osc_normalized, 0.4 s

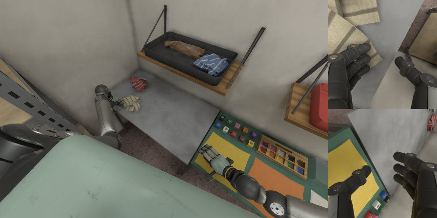R 368 -108 98, 48 59 -65, 33 56 76, 40, tips 0 -30 145, 23 28 147, 0 28 147, -23 28 146. L 482 571 14, 16 -1 -99, -99 -1 -16, 44, tips 0 32 145, 23 -29 147, 0 -29 147, -23 -30 147. Base. Head 23 54. Camera 121 28 767, 53 23 -81, 39 -92 0

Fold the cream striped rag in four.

[0.000, 0.000, 0.000, 0.000, 0.000, 0.000, 0.37, 0.000, 0.000, 0.000, 0.000, 0.000, 0.000, 0.000, 0.000, 0.000, 0.000, 0.000, 0.000, -0.052, -0.002, -0.008, 0.003, -0.173, 0.001, 0.60, 0.000, -0.015, 0.001, 0.000, 0.020, 0.000, 0.000, 0.022, 0.000, 0.000, 0.013, 0.001, 0.000, 0.000, 0.000, 0.000, 0.000]
